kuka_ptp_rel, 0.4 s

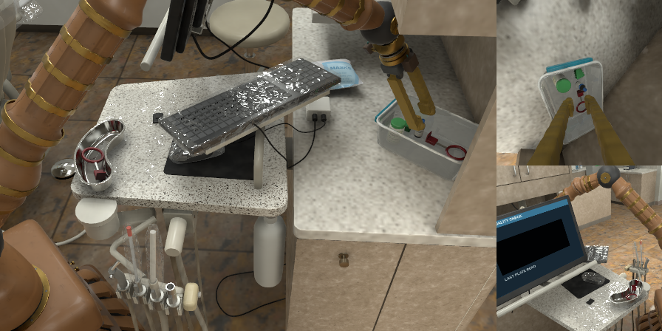R joints 16 39 83 -21 31 87, 1078 -370 78, 40 -31 -86, 92 10 38, 31. Camera 73 -823 908, 46 53 -71, 75 -66 -1

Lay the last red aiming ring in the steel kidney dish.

PTP_REL {A1 0.24, A2 4.94, A3 -7.38, A4 3.81, A5 5.79, A6 -5.08}
